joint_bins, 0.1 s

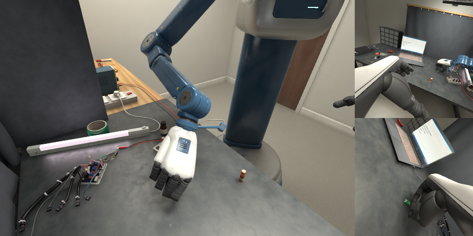R joints 17 44 -40 99 5 -58 37, 721 -379 21, 12 -30 -95, 99 11 9, 0, tips 24 57 155, 26 75 158, 9 61 105, -14 57 94, -31 55 85. L joints -9 41 -12 131 58 -49 36, 510 118 226, -8 -73 -68, -99 16 -5, 136, tips 21 15 175, 30 -148 177, 6 -149 178, -18 -150 173, -40 -147 146. Torso joints 494. Camera 1051 -296 515, -82 -16 -56, -20 98 1

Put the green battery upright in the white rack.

130 130 129 127 144 129 124 0 128 122 129 127 135 128 128 128 128 128 128 128 128 128 128 128 128 128 128 128 128 128 255 128 128 128 128 128 128 128 128 128 128 128 128 128 128 128 128
